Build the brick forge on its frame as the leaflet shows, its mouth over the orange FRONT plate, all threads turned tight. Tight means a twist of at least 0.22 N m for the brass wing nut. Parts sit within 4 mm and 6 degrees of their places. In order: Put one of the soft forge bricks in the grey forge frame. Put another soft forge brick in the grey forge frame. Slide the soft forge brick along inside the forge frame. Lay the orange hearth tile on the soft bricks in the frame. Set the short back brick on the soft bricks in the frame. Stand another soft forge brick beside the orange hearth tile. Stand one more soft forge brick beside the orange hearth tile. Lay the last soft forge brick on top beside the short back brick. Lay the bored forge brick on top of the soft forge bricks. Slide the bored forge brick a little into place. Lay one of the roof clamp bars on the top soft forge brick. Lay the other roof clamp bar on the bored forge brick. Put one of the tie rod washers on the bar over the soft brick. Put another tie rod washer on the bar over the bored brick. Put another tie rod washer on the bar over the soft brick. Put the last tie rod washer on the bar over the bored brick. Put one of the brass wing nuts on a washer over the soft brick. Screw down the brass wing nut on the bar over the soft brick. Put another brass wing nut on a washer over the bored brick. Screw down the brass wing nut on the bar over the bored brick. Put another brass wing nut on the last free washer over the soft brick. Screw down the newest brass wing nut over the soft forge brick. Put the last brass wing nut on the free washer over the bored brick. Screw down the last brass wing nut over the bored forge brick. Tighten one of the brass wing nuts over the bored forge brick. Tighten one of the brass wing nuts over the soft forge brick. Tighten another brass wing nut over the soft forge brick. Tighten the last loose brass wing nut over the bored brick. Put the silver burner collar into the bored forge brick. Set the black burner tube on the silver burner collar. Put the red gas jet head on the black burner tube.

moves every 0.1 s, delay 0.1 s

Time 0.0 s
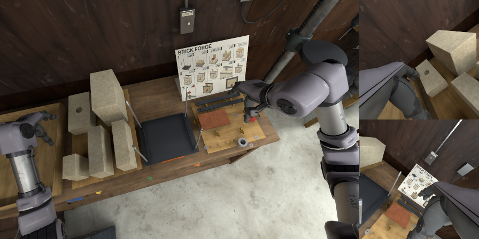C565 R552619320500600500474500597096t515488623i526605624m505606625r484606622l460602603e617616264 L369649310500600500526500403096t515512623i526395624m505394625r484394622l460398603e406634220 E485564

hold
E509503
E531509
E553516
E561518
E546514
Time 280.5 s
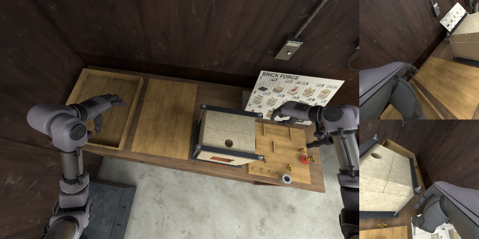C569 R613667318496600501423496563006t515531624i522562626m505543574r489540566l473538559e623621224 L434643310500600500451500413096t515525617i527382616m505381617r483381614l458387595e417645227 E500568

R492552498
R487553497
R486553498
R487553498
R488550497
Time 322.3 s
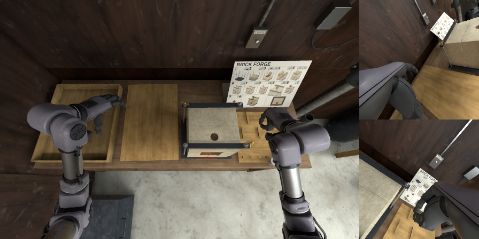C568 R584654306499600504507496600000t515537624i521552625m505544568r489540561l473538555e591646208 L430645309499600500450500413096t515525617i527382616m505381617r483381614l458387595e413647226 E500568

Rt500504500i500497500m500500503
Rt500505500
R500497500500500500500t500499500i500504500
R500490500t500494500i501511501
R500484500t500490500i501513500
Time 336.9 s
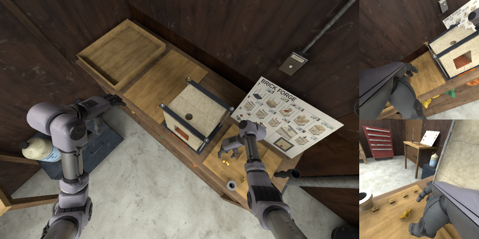C568 R567720282503591458401508508032t515516624i524583625m505543574r489540566l473538560e572644234 L433641308500600500450500413096t515525617i527382616m505381617r483381614l458387595e416643225 E500568

R501493496507500501500
R500496498504500501500
hold
hold
R499500500501500500500
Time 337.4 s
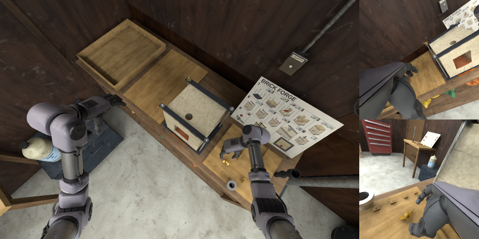C568 R568717281502594466401506509029t515516624i523577626m505543574r489540566l473538560e575646224 L433641308500600500450500413096t515525617i527382616m505381617r483381614l458387595e416643225 E500568

R497498498505501499500
R495496495510503499500
R494494493515504499500
R493492492517504499500
R491492491518504499500
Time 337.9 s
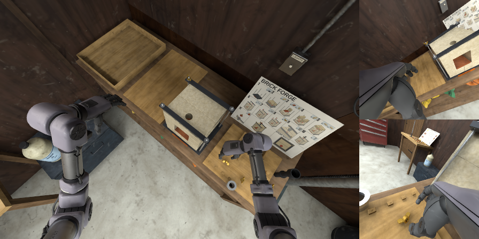C568 R566716280503598480401506513029t515516624i523577626m505543574r489540566l473538560e576648213 L433641308500600500450500413096t515525617i527382616m505381617r483381614l458387595e416643225 E500568

R491493492519504499500
R491493492518504499500
R492493493517504499500
R494494494514503499500
R495496495511502499500
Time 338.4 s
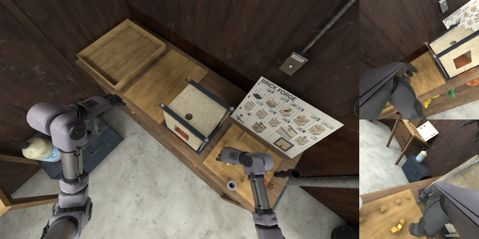C568 R561711277505599516403502523029t515516624i523577626m505543574r489540566l473538560e575647190 L433641308500600500450500413096t515525617i527382616m505381617r483381614l458387595e416643225 E500568

R497498498
R499499499502501500500
hold
hold
B500500499
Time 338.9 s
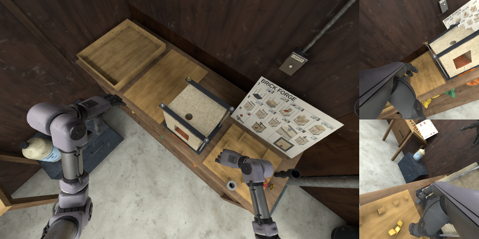C568 R560710276506597523403500525029t515516624i523577626m505543574r489540566l473538560e574646184 L433641308500600500450500413096t515525617i527382616m505381617r483381614l458387595e416643225 E500568

B504502491
B510506476
B517511459
B522514446
B526515438
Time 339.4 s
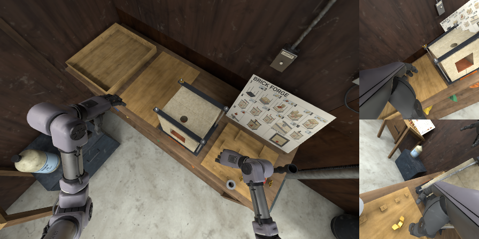C569 R558713271507597523404500528029t515516624i523577626m505543574r489540566l473538560e571649179 L433644306500600500448500415096t515525617i527382616m505381617r483381614l458387595e413646221 E500568

B528516435
B527516436
R500501500 B524514442
B519511455
B513507469
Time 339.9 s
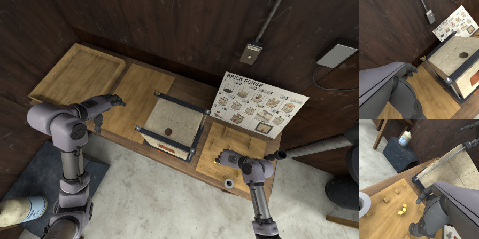C568 R560713274506597523403500526029t515516624i523577626m505543574r489540566l473538560e574648182 L434643307499600500449500414096t515525617i527382616m505381617r483381614l458387595e416645222 E500568

B506503485
hold
hold
hold
hold
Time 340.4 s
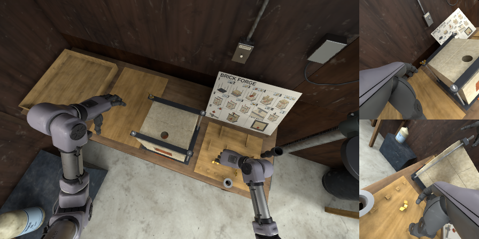C569 R557713277506597523403500525029t515516624i523577626m505543574r489540566l473538560e571648184 L430644308500600500450500413096t515525617i527382616m505381617r483381614l458387595e413645226 E500568

R498501498504501500500
R495502496509502499500
R493503494513503499500
R491503494516503499500
R492503493517504499500
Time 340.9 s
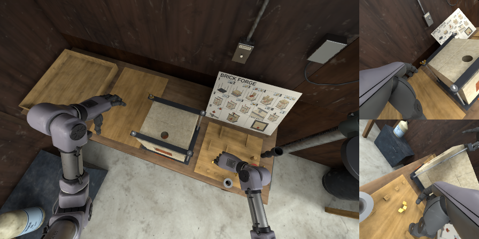C569 R555714276508592537404497528029t515516624i523577626m505543574r489540566l473538560e568647178 L430644308500600500450500413096t515525617i527382616m505381617r483381614l458387595e413645226 E500568

R491504493517504499500
R491504493516503498500
R491504493516503498500
R492506494516504499500
R493510494515504499500
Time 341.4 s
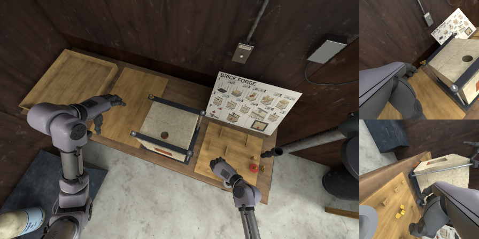C569 R550715273514576563406491532029t515516624i523577626m505543574r489540566l473538560e561643166 L430644308500600500450500413096t515525617i527382616m505381617r483381614l458387595e413645226 E500568

R496516496510502499500
R499520499
R500515501
R500508500
hold
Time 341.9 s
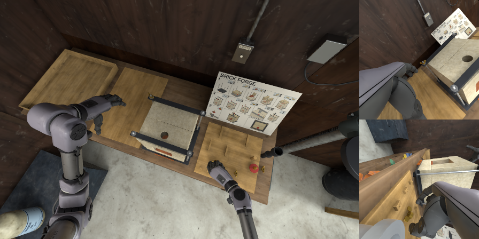C569 R548723272517568571407488534029t515516624i523577626m505543574r489540566l473538560e561643166 L430643308500600500450500413096t515525617i527382616m505381617r483381614l458387595e413646226 E500568

hold
hold
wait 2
R501505505500501500500
R501510509500502500500t500499500i500498500
R501510507t500498500i500499500
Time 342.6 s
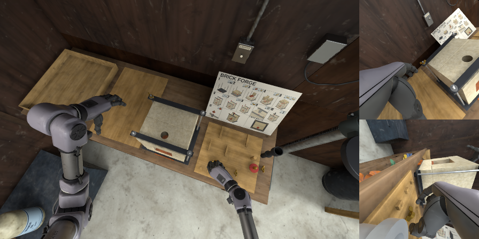C569 R549724273517568571407487534029t515516624i523577626m505543574r489540566l473538560e561643167 L430644308500600500450500413096t515525617i527382616m505381617r483381614l458387595e413645226 E500568

R501507502500501500500t501502500i500496500m500500498r500500499l500500499
R501503500t500501500i500499500m500501500r500500501l500499500
Rt500502500i500498500m500501500r500500501l500499500
Rt500501500i500501500m500500501r500500501
hold
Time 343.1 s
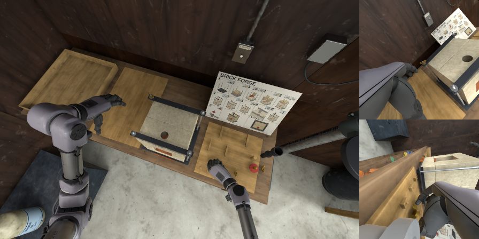C569 R549727275518568571407487536027t515517624i523575626m505544574r489540566l473537559e561645170 L430644308500600500450500413096t515525617i527382616m505381617r483381614l458387595e413646226 E500568

Rl500501500
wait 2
R500500500500499500500
hold
R500501501500498500500
R500501501500498500500
R500500501500498500500
hold
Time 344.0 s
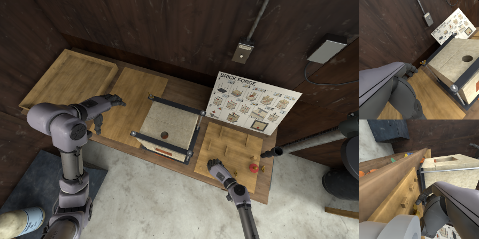C569 R549727275517568571407488534027t515517624i523575626m505544574r489540566l473538559e562645170 L430644308500600500450500413096t515525617i527382616m505381617r483381614l458387595e413645226 E500568

hold
R500501500t500502500i500498500
Rt500505500i499495500
hold
Rt501505500i500495500
Rt501505500i500495500
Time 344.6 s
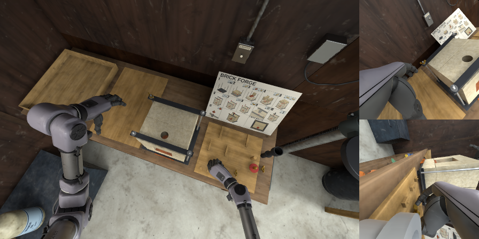C569 R549727275516568571406488532022t514520624i523571626m505544574r489540566l473538559e563645171 L430644308500600500450500413096t515525617i527382616m505381617r483381614l458387595e413645226 E500568

Rt501503499i500496499m500500499r500500499
Rm500500497r500500497l500500498
hold
Rm500500497r500500497l500500497
Rm500500498r500501498
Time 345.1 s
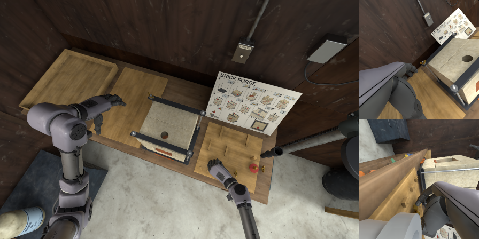C569 R549727275516568572406487532021t514521624i523570625m505544572r489540564l473538558e563645171 L430644308500600500450500413096t515525617i527382616m505381617r483381614l458387595e413645226 E500568

hold
R500499500499500500500
R500496501496499501500
R500493502491499502500
R500493503487500503500
R500495503484500504500
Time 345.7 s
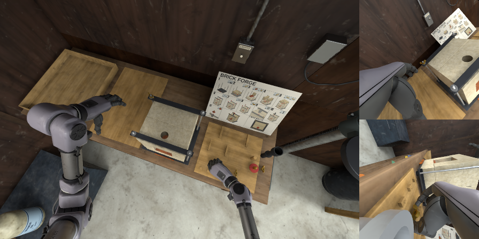C569 R549726275514571569406488532021t515521624i523570625m505544570r489541562l473538556e561645171 L430644308500600500450500413096t515525617i527382616m505381617r483381614l458387595e413645226 E500568

R501497503483500504500
R501497503482500504500
R501497504483500503500
R501498504482500503500
R501499504482500504500
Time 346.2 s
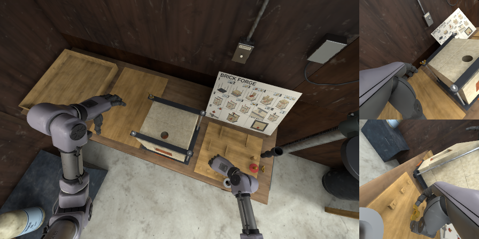C569 R549725276508591541407492535021t515521624i523570625m505544570r489541562l473538556e560648178 L430644308500600500450500413096t515525617i527382616m505381617r483381614l458387595e413645226 E500568

R501499504483500504500
R501499503483500504500
R501500503482500504500
R501500504482500504500
R501500504483500504500
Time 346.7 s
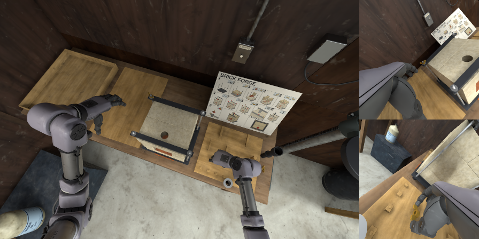C569 R549725276501600508407498537021t515521624i523570625m505544570r489541562l473538556e563651191 L430644308500600500450500413096t515525617i527382616m505381617r483381614l458387595e413645226 E500568

R501501503483500504500
R500501503482500504500
R500501504482499504500
R501502504483499504500
R501502503483500504500
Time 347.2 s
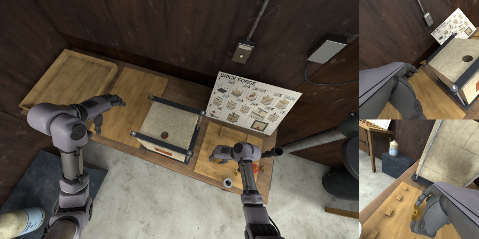C569 R549725277493597475407503536021t515521624i523570625m505544570r489541562l473538556e565652208 L430644308500600500450500413096t515525617i527382616m505381617r483381614l458387595e413646226 E500568

R500502503483500503500
R500503503483500504500t499503500m500500499r500500499
R501503503484500504500
R501502502487500503500
R500501502491500502500
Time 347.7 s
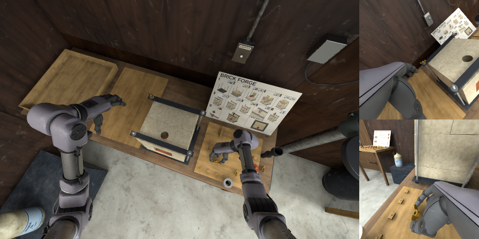C569 R550726277487583446406507534021t513521624i523570625m505544569r489541561l473538556e565650227 L430644308500600500450500413096t515525617i527382616m505381617r483381614l458387595e413646226 E500568

R500501500495500501500t501504500
hold
R500500500
hold
hold
R500500500499500500500
